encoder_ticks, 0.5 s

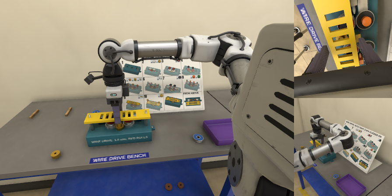R joints 26 104 -83 117 -74 89 2, 588 244 113, -1 1 -100, 100 1 -1, 65. Torso joints 605. Base. Camera 143 184 412, 88 -9 -47, -11 -99 -1
2340,3232,1107,3378,1209,3066,2069,65,605,0,0,2048

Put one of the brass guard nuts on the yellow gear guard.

2340,3236,1112,3376,1214,3069,2070,60,605,0,0,2048
